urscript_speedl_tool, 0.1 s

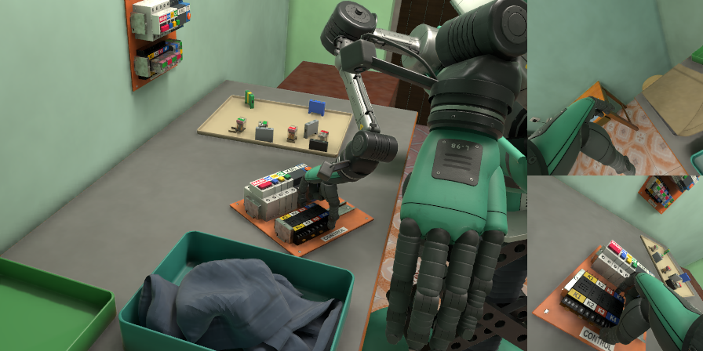R 136 598 877, 0 100 -1, -64 0 77, 46, tips 15 4 124, 14 86 125, 7 45 62, -10 43 56, -22 42 51. L 143 302 339, 1 100 -1, 34 1 94, 96, tips 15 12 123, 21 -106 124, 4 -106 125, -13 -107 122, -28 -104 102. Base. Camera 628, 2 50 86, 100 -4 0

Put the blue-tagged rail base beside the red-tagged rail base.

speedl(in_tool([0.002, 0.001, 0.012, 0.00, 0.00, 0.00]), a=5) # right
rq_move(175) # right
set_thumb([0.004, 0.192, -0.050]) # right
set_index([0.017, -0.185, -0.058]) # right
set_middle([0.000, 0.000, 0.000]) # right
set_ring([0.000, 0.000, 0.000]) # right
set_little([0.000, 0.000, 0.000]) # right
speedl(in_tool([0.000, 0.000, 0.000, 0.00, 0.00, 0.00]), a=5) # left
rq_move(0) # left
set_thumb([0.000, 0.000, 0.000]) # left
set_index([0.000, 0.000, 0.000]) # left
set_middle([0.000, 0.000, 0.000]) # left
set_ring([0.000, 0.000, 0.000]) # left
set_little([0.000, 0.000, 0.000]) # left
set_base([0.000, 0.000, 0.00])
